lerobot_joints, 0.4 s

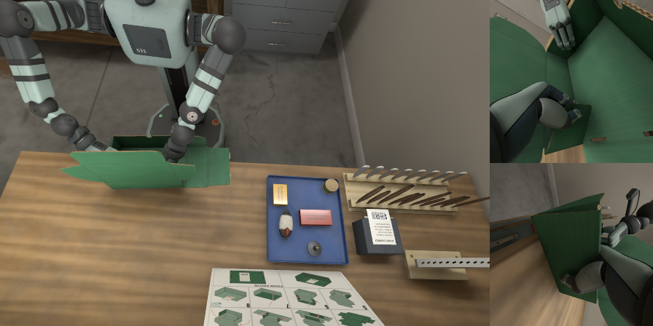R joints 128 7 6 98 -35 -4 -101, 560 -63 849, 55 9 -83, -12 99 3, 3, tips 13 31 103, 16 46 104, 3 47 104, -11 48 102. L joints 133 21 23 101 5 -10 -68, 556 133 862, 13 14 -98, -55 83 4, 0, tips 16 -33 103, 18 -43 106, 3 -38 103, -9 -36 99. Torso joints 630. Base. Camera 857 368 1687, -41 3 -91, -9 99 7
{"right_j1.pos": 127.9, "right_j2.pos": 7.3, "right_j3.pos": 6.3, "right_j4.pos": 98.4, "right_j5.pos": -34.8, "right_j6.pos": -4.2, "right_j7.pos": -101.4, "right_grip.pos": 4, "right_thumb_x.pos": 13.1, "right_thumb_y.pos": 30.9, "right_thumb_z.pos": 103.3, "right_index_x.pos": 16.1, "right_index_y.pos": 46.2, "right_index_z.pos": 103.5, "right_middle_x.pos": 3.2, "right_middle_y.pos": 47.3, "right_middle_z.pos": 104.2, "right_ring_x.pos": -10.6, "right_ring_y.pos": 48.3, "right_ring_z.pos": 101.8, "left_j1.pos": 132.6, "left_j2.pos": 20.8, "left_j3.pos": 23.1, "left_j4.pos": 100.8, "left_j5.pos": 5.1, "left_j6.pos": -9.7, "left_j7.pos": -68.1, "left_grip.pos": 0, "left_thumb_x.pos": 15.9, "left_thumb_y.pos": -32.8, "left_thumb_z.pos": 103.1, "left_index_x.pos": 17.8, "left_index_y.pos": -43.0, "left_index_z.pos": 105.8, "left_middle_x.pos": 2.5, "left_middle_y.pos": -37.9, "left_middle_z.pos": 102.9, "left_ring_x.pos": -9.1, "left_ring_y.pos": -36.2, "left_ring_z.pos": 99.4, "t1.pos": 629.9, "forward.pos": 0.0, "left.pos": 0.0, "turn_left.pos": 0.0}

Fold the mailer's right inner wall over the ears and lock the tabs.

{"right_j1.pos": 125.1, "right_j2.pos": 7.0, "right_j3.pos": 6.4, "right_j4.pos": 97.1, "right_j5.pos": -35.2, "right_j6.pos": -2.7, "right_j7.pos": -103.4, "right_grip.pos": 0, "right_thumb_x.pos": 19.2, "right_thumb_y.pos": 67.9, "right_thumb_z.pos": 79.3, "right_index_x.pos": 16.1, "right_index_y.pos": 28.3, "right_index_z.pos": 93.5, "right_middle_x.pos": 4.2, "right_middle_y.pos": 37.4, "right_middle_z.pos": 98.3, "right_ring_x.pos": -9.6, "right_ring_y.pos": 43.4, "right_ring_z.pos": 99.8, "left_j1.pos": 132.1, "left_j2.pos": 20.5, "left_j3.pos": 23.3, "left_j4.pos": 99.8, "left_j5.pos": 4.9, "left_j6.pos": -10.4, "left_j7.pos": -68.2, "left_grip.pos": 0, "left_thumb_x.pos": 17.9, "left_thumb_y.pos": -68.8, "left_thumb_z.pos": 79.7, "left_index_x.pos": 14.3, "left_index_y.pos": -16.4, "left_index_z.pos": 90.3, "left_middle_x.pos": 4.3, "left_middle_y.pos": -29.7, "left_middle_z.pos": 97.4, "left_ring_x.pos": -9.2, "left_ring_y.pos": -36.4, "left_ring_z.pos": 99.5, "t1.pos": 628.5, "forward.pos": 0.0, "left.pos": 0.1, "turn_left.pos": 0.0}
